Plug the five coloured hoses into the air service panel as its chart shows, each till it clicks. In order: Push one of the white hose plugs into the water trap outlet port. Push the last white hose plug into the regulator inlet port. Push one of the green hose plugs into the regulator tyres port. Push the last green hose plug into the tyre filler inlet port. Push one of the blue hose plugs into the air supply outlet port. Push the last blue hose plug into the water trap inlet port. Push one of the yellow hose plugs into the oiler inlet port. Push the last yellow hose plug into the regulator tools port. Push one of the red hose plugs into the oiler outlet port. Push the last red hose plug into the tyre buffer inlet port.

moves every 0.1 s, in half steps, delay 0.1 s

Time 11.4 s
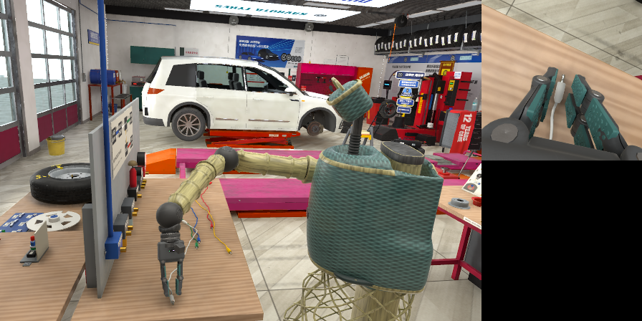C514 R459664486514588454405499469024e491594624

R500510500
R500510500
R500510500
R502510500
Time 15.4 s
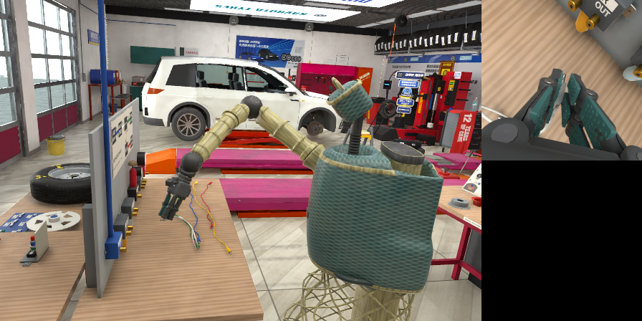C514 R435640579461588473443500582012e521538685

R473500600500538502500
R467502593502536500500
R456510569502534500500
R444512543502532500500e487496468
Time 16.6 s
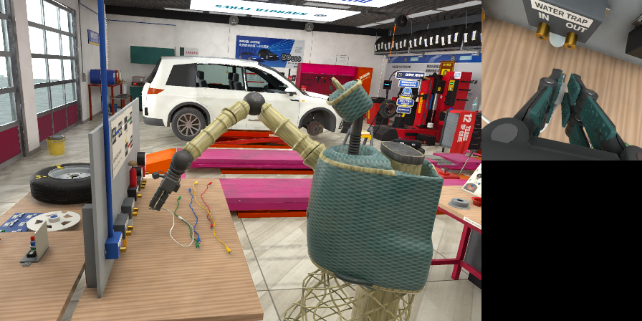C514 R418643603453588492483500599012e521536682

R484502493
R469504488500502500500
R464504487
R469500490
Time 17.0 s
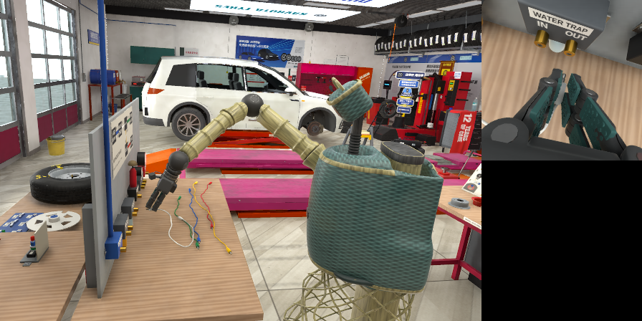C514 R412644601453588492484500599012e518538679

R483498496
R494500499
hold
hold
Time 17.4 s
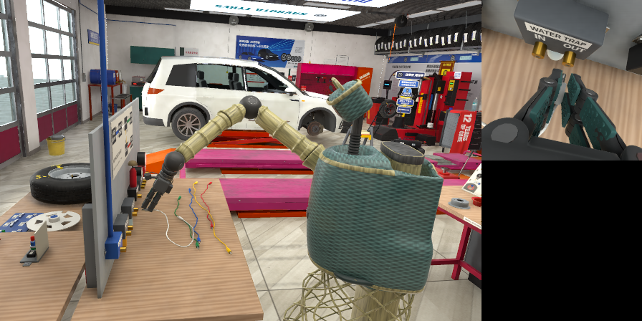C514 R410644601453588492484500599012e517540678

hold
hold
R487498499
R477496497
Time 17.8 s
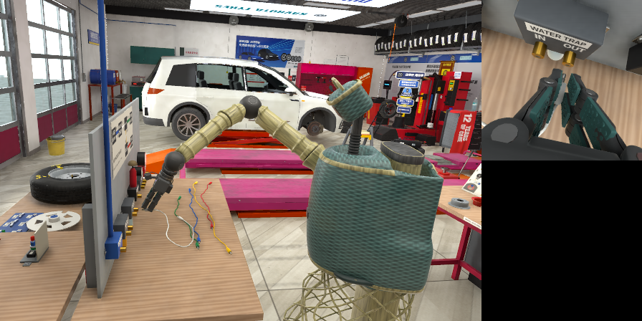C514 R409644601453588492484500599012e516540678

R477498497
R485498497
R493498497
hold
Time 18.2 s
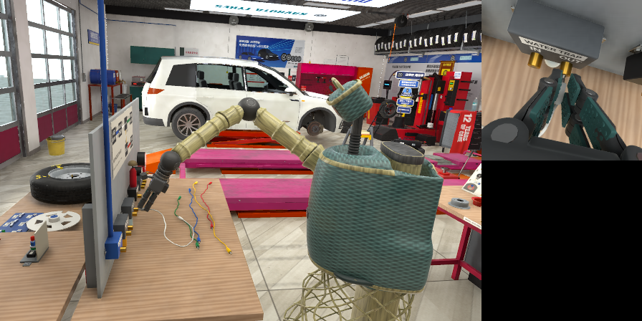C514 R406644601453588493484500599012e515542677

hold
hold
R493498497500500502500
R487500497499500504500
R483500496499500506500
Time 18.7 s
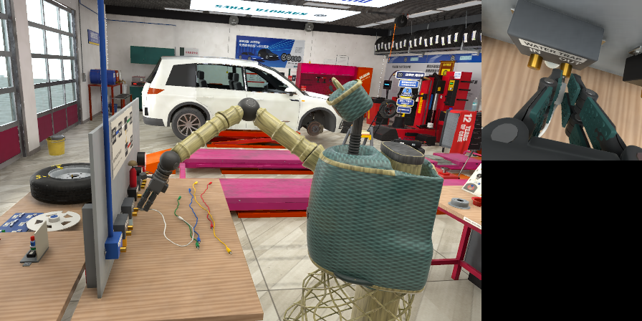C514 R405644600453588493484500599012e514543677

R483500496499500506500
R479500496499500506500
R477500497
R481500498
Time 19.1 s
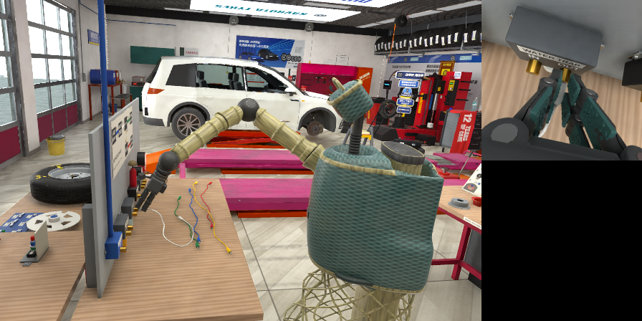C514 R403644600452587493484500599012e513543676

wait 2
R489498498499500504500
R494498499498500502500
R500498500500500500500
R504498499500500498500
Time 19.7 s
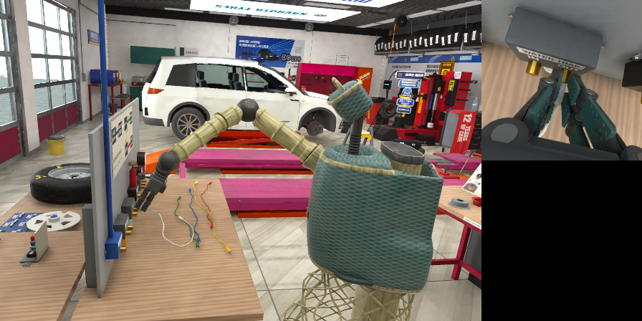C514 R403644600452587492484500599012e513543676

hold
hold
R502498500500500500500
hold
hold
